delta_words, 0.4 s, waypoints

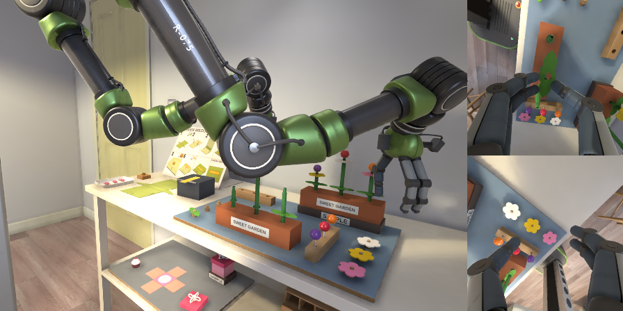R 345 168 536, 0 100 0, 9 0 -100, 79, tips 0 -49 146, 12 47 147, -12 47 147. L 68 137 724, -6 100 6, 53 -2 85, 17, tips 0 17 145, 12 -17 146, -12 -16 146. Camera 1114, 0 16 99, 100 -3 0

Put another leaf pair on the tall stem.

R right 0 open 1t500500500i500500500m500500500 L right 11 down 6 near 12 tipaway 0 close 15t500498499i500503499m500502499
